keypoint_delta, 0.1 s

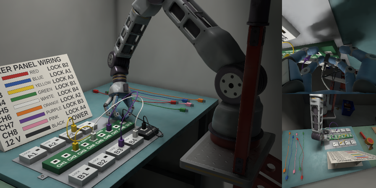R -75 505 1217, 7 84 -53, 80 27 53, 46, tips 18 -30 130, 18 32 130, -18 5 141, -18 -19 146. Base. Camera 533, 0 31 95, 100 -1 0

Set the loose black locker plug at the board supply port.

R500503499500500500500499500t500501500i500500500m500506499r500491500 B500500500
